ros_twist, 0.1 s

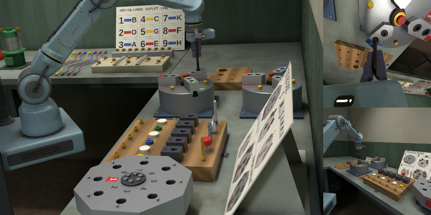R 657 -118 190, 1 0 -100, -99 11 -1, 7. Base. Camera -163 -1643 622, 37 86 -35, 90 -42 -9

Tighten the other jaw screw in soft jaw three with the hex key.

twist: {linear: {x: 0.002, y: 0.002, z: -0.008}, angular: {x: 0.00, y: -0.01, z: 0.32}}
gripper: {position: 0.000}
cmd_vel: {linear: {x: 0.000, y: 0.000}, angular: {z: 0.00}}
